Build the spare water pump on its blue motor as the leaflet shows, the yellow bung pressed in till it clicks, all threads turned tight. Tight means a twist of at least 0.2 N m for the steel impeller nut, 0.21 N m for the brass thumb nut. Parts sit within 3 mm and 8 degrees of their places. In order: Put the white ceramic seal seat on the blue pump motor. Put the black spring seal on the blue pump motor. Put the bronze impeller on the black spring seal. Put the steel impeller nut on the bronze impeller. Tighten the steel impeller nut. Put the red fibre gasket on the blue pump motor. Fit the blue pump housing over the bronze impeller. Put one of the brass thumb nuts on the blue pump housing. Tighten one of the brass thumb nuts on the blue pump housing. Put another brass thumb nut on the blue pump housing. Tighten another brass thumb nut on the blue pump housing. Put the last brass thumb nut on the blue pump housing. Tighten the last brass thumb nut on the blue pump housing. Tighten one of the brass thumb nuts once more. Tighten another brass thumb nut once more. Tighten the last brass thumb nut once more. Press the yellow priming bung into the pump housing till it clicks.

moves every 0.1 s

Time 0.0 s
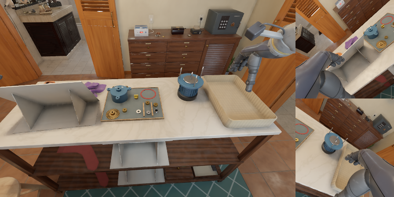C543 R574565349500600500504500600096t515488623i521606624m504606625r487607622l472604602e616559275 L388553318500600500496500400096t515512623i521394624m504394625r487393622l472396602e370556239 E502542

R500500499 L500499499
R494503496500498500500 L501508500500497500500
R484509491500495500500 L501521502500493500500
R474516487500492500500 L501533503500489500500
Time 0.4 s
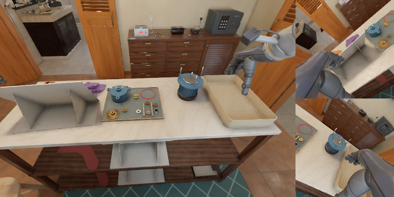C543 R569568347500600500498500600096t515488623i521606624m504606625r487607622l472604602e616560275 L388560319500600500504500400096t515512623i521394624m504394625r487393622l472396602e369559239 E502542

R467520484500489500500e500508503 L501542504500486500500e500521490
R465521484500489500500e501503499 L502545505501485500500e501521489
R466520484501489500500e496516507 L502543505501486500500e502519492
R472516486501491501500 L502535504500488500500
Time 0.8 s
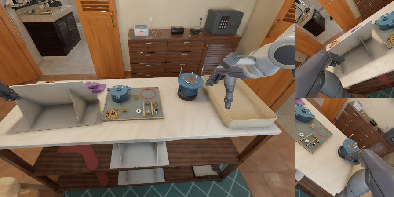C543 R554577340500600501482499598096t515488623i521606624m504606625r487607622l472604602e615565277 L389579322501600500525500403096t515512623i521394624m504394625r487393622l472396602e370568235 E502542

R480512490500493501500 L502526503500491501500
R489508494 L501516501500495501500
R496503496 L501505499
hold
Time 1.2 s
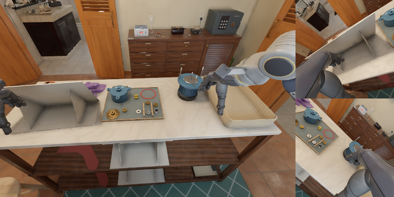C543 R549580338500600500478500597096t515488623i521606624m504606625r487607622l472604602e614569278 L389585323500600500531500405096t515512623i521394624m504394625r487393622l472396602e370571234 E502542

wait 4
R501499499
hold
hold
hold
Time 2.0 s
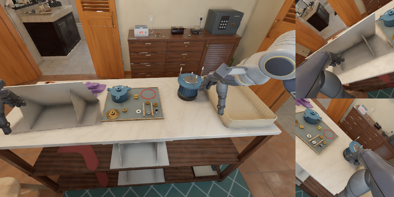C543 R550580338500600500478500597096t515488623i521606624m504606625r487607622l472604602e614569278 L389585323500600500531500405096t515512623i521394624m504394625r487393622l472396602e370571234 E502542

R500496499 L500496498
R500490499e500489500 L500489498e500490500
R501483498e501482499 L501482499e500482500
R501480498e500480499 L501480499e500480500
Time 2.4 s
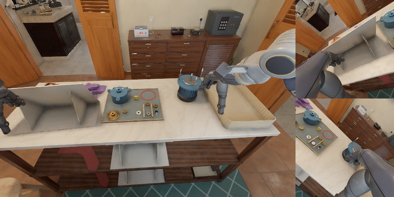C543 R550579338500600500478500597096t515488623i521606624m504606625r487607622l472604602e614568278 L389584323500600500531500405096t515512623i521394624m504394625r487393622l472396602e370571234 E502542

R501484498e500484500 L501485498e500484500
R500492499e500492500 L500492499e500492500
hold
hold
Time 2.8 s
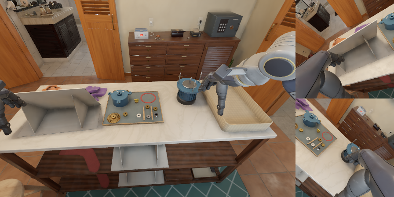C542 R549580338500600500478500597096t515488623i521606624m504606625r487607622l472604602e614569278 L389585323500600500531500405096t515512623i521394624m504394625r487393622l472396602e370572234 E502542

hold
hold
hold
B500498500
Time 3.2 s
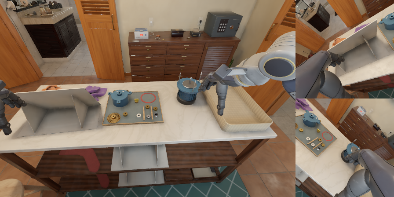C543 R549580338500600500478500597096t515488623i521606624m504606625r487607622l472604602e614569278 L389585323500600500531500405096t515512623i521394624m504394625r487393622l472396602e370572234 E502542

B501493500
B501487501
L504498499 B502482501
B502476501
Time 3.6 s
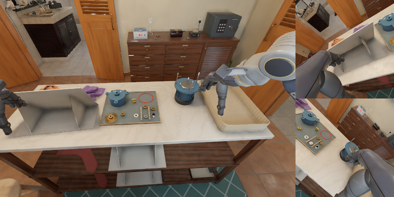C543 R550580338500600500478500597096t515488623i521606624m504606625r487607622l472604602e614569278 L389585323500600500531500405096t515512623i521394624m504394625r487393622l472396602e370571234 E502542

B503470501
B503465502
B504461502
B504456502
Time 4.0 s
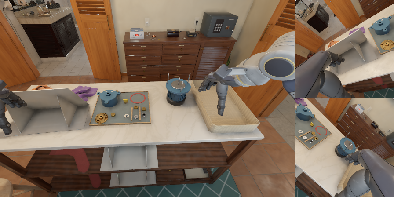C543 R550580338500600500478500597096t515488623i521606624m504606625r487607622l472604602e612569278 L389585323500600500531500405096t515512623i521394624m504394625r487393622l472396602e368571234 E502542

B505452502
B505447502
B505443502
B506440503
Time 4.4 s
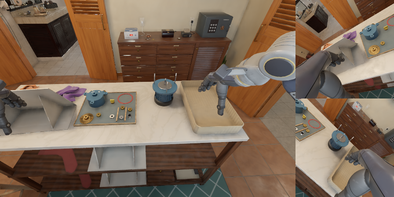C543 R550580338500600500478500597096t515488623i521606624m504606625r487607622l472604602e611569278 L389585323500600500531500405096t515512623i521394624m504394625r487393622l472396602e368571234 E502542

B506438503
B506435503
B506432503
B507431503
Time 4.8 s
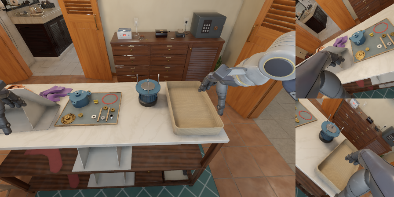C543 R550580338500600500478500597096t515488623i521606624m504606625r487607622l472604602e611569278 L389585323500600500531500405096t515512623i521394624m504394625r487393622l472396602e367571234 E502542

B507430503
B507428503
B507428503
B507428503
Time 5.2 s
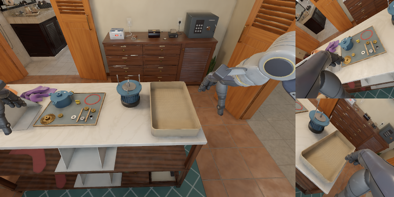C543 R549580338500600500478500597096t515488623i521606624m504606625r487607622l472604602e610569278 L389585323500600500531500405096t515512623i521394624m504394625r487393622l472396602e366572234 E502542

B507429503
B507430503
B507432503
B507433503
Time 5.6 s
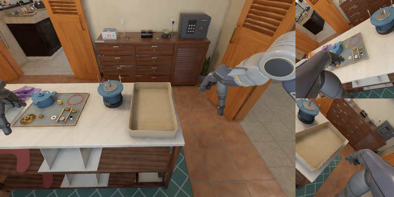C543 R549580338500600500478500597096t515488623i521606624m504606625r487607622l472604602e610569278 L389585323500600500531500405096t515512623i521394624m504394625r487393622l472396602e366571234 E502542

B506435503
B506438503
B506442503
B505445502
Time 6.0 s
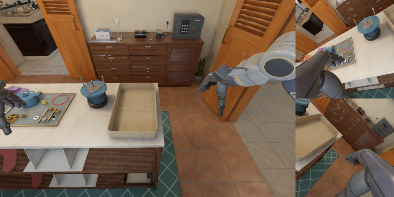C543 R549580338500600500478500597096t515488623i521606624m504606625r487607622l472604602e611569278 L389585323500600500531500405096t515512623i521394624m504394625r487393622l472396602e367571234 E502542

B504449502
B504453502
B504457502
B504462502
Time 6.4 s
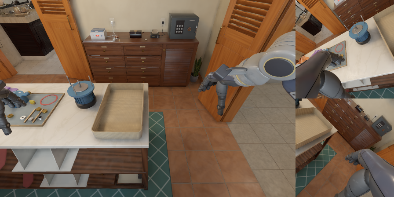C543 R549580338500600500478500597096t515488623i521606624m504606625r487607622l472604602e612569278 L389585323500600500531500405096t515512623i521394624m504394625r487393622l472396602e368571234 E502542

B504467502
B503473501
B502478501
B501484501
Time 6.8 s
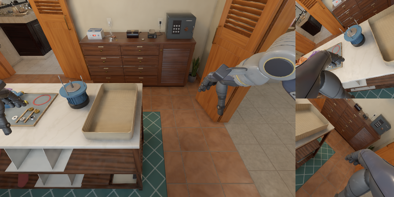C543 R549580338500600500478500597096t515488623i521606624m504606625r487607622l472604602e613569278 L389585322500600500531500405096t515512623i521394624m504394625r487393622l472396602e369571234 E502542

B501489500
B501495500
B500497502
B500495508
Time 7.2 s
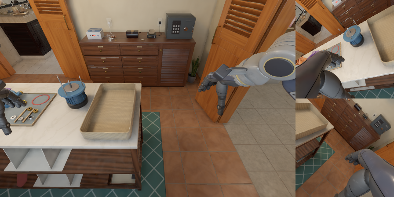C543 R550580338500600500478500597096t515488623i521606624m504606625r487607622l472604602e614569278 L389585323500600500531500405096t515512623i521394624m504394625r487393622l472396602e370571234 E502542

B500490514
B500484521
B500479528
B501474534
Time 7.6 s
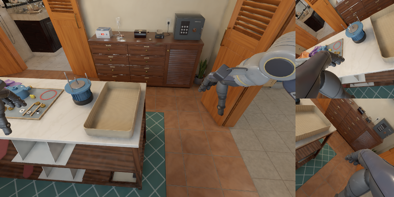C543 R550580338500600500478500597096t515488623i521606624m504606625r487607622l472604602e614569276 L389585323500600500531500405096t515512623i521394624m504394625r487393622l472396602e370571236 E502542

B501469540
B502465546
B502462552
B502458557
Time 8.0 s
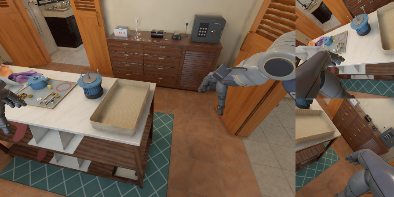C543 R550580338500600500478500597096t515488623i521606624m504606625r487607622l472604602e613569276 L389585323500600500531500405096t515512623i521394624m504394625r487393622l472396602e369571237 E502542

B502454562
B503451566
B504448570
B504445573
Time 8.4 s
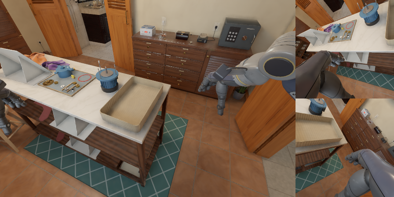C542 R550580338500600500478500597096t515488623i521606624m504606625r487607622l472604602e613569275 L389585323500600500531500405096t515512623i521394624m504394625r487393622l472396602e368572238 E502542

B504443577
B504441579
B504439581
B505439582
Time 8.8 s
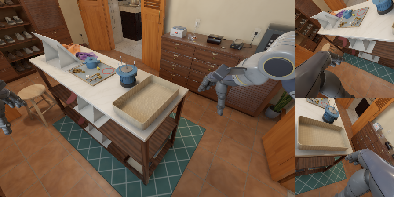C542 R550580338500600500478500597096t515488623i521606624m504606625r487607622l472604602e613569275 L389585323500600500531500405096t515512623i521394624m504394625r487393622l472396602e368571239 E502542

B505438583
B505438583
R501500500 B505438583
B505439582
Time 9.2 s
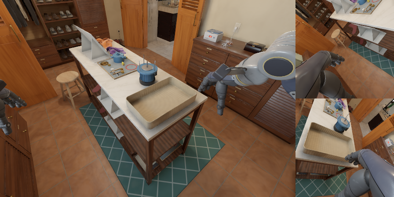C542 R550580338500600500478500597096t515488623i521606624m504606625r487607622l472604602e612569275 L389585323500600500531500405096t515512623i521394624m504394625r487393622l472396602e367572239 E502542

B504440581
B504442579
B504443576
B504445573
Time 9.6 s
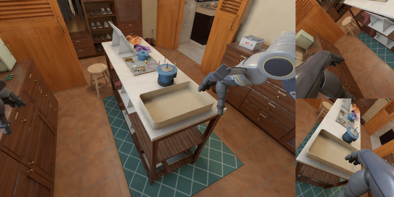C542 R550580338500600500478500597096t515488623i521606624m504606625r487607622l472604602e613569275 L389585323500600500531500405096t515512623i521394624m504394625r487393622l472396602e368572238 E502542

B503448570
B503452566
B503455561
B502458556
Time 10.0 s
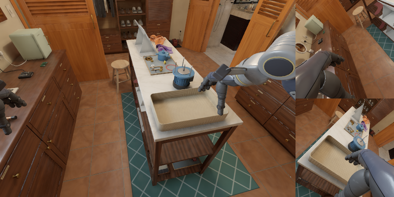C542 R549580338500600500478500597096t515488623i521606624m504606625r487607622l472604602e613569276 L389585323500600500531500405096t515512623i521394624m504394625r487393622l472396602e368571237 E502542

B502462551
B501466545
B501471539
B501475534
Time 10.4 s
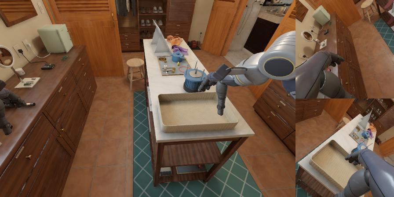C542 R549580338500600500478500597096t515488623i521606624m504606625r487607622l472604602e613569277 L389585323500600500531500405096t515512623i521394624m504394625r487393622l472396602e369572236 E502542

B501480527
B500485520
B500490513
B500495507
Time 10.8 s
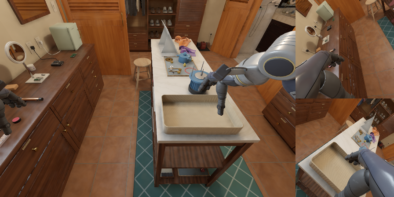C543 R549580338500600500478500597096t515488623i521606624m504606625r487607622l472604602e614569278 L389585323500600500531500405096t515512623i521394624m504394625r487393622l472396602e370571234 E502542

B500497502
B500493500
B500485500
B500477500
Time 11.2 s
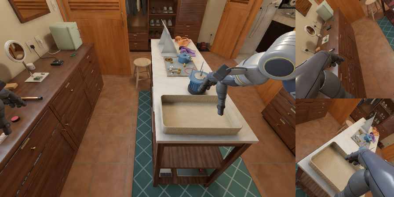C543 R550580338500600500478500597096t515488623i521606624m504606625r487607622l472604602e615569278 L389586323500600500531500405096t515512623i521394624m504394625r487393622l472396602e371571234 E502542

B500469500
B500462499
B500457499
B500452500
